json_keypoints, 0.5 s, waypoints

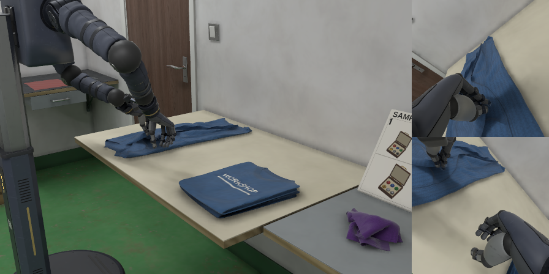R 342 -298 908, -14 -4 -99, 96 25 -14, 25, tips 15 27 124, 21 67 125, 4 67 126, -12 67 121, -28 69 109. L 431 -60 877, 17 2 -98, -98 -9 -17, 0, tips 14 -38 126, 22 -52 126, 3 -51 126, -13 -47 122, -28 -49 109. Base. Camera -461 -1734 1489, 55 77 -32, 81 -59 -2
{"right": {"points": [358.3, -292.7, 1026.3, 320.1, -303.3, 910.8, 363.2, -292.1, 904.4], "thumb": [14.9, 26.8, 124.3], "index": [20.8, 66.6, 125.3], "middle": [4.1, 66.9, 125.6], "ring": [-12.2, 66.7, 121.5], "little": [-27.8, 69.2, 109.0]}, "left": {"points": [410.0, -61.7, 994.9, 421.0, -60.5, 875.0, 440.7, -58.6, 878.5], "thumb": [14.4, -38.2, 125.6], "index": [22.0, -51.6, 126.0], "middle": [3.4, -50.8, 125.7], "ring": [-12.8, -47.2, 121.9], "little": [-27.9, -49.4, 109.1]}, "base": [0.0, 0.0, 0.000]}

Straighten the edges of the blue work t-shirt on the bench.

{"right": {"points": [358.2, -292.7, 1026.4, 320.1, -303.2, 910.9, 363.1, -292.1, 904.4], "thumb": [15.3, 26.9, 123.9], "index": [21.0, 67.0, 125.4], "middle": [4.1, 66.9, 125.7], "ring": [-12.6, 67.1, 121.1], "little": [-27.9, 69.4, 109.0]}, "left": {"points": [412.3, -69.0, 983.9, 423.1, -67.5, 864.0, 443.2, -65.2, 867.6], "thumb": [17.3, -62.4, 116.7], "index": [20.3, -38.2, 121.0], "middle": [4.5, -45.2, 123.3], "ring": [-12.7, -47.9, 121.9], "little": [-27.7, -49.8, 109.3]}, "base": [0.1, 0.0, 0.000]}
